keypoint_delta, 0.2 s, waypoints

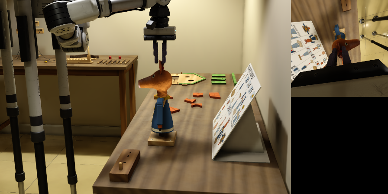R 47 270 1519, 0 100 -2, -98 0 18, 16. Base. Camera 594, -1 26 97, 100 2 0

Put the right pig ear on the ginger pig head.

R476462504531500495468500506
